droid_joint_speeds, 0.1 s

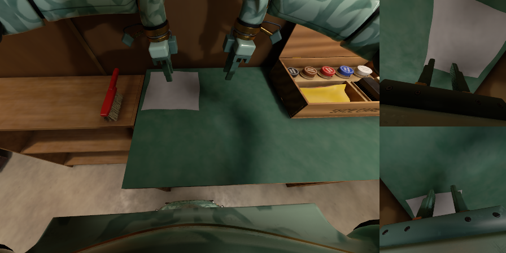R joints 111 33 -89 85 -118 109 -72, 595 -159 899, -1 10 -99, -100 3 1, 34. L joints 122 15 -107 75 -95 92 -64, 599 52 897, -1 -10 -99, 100 -3 -1, 34. Torso joints 184. Base. Head -3 60. Camera 206 -3 1198, 50 -2 -87, -5 -100 0

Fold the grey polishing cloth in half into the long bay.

[-0.03, -0.57, 0.00, -0.45, -0.01, -0.05, 0.14, 0.69, 0.01, 0.40, -0.10, 0.04, -0.02, 0.01, -0.38, 0.69, 0.000, 0.000, 0.000, 0.00, 0.00, 0.00]
